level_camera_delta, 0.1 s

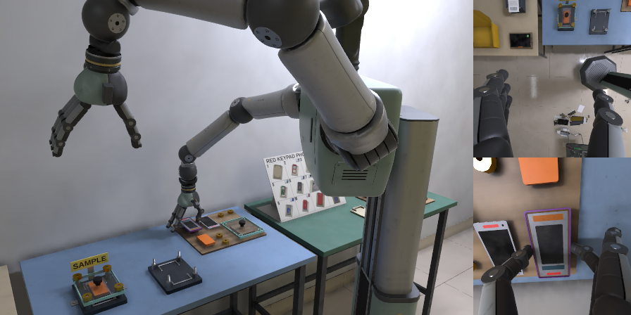R -189 766 1554, 1 100 1, -84 1 -54, 55, tips 0 -38 145, 23 87 141, 0 34 146, -23 87 141. L -264 201 752, -20 97 16, 86 9 50, 126, tips 0 76 145, 23 -74 147, 0 -74 147, -23 -74 147. Base. Camera 1588, 0 29 96, 100 -1 0

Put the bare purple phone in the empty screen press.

R500467497500500500485t500514498i500503498m500481496r500503498 L500500500 B500500500
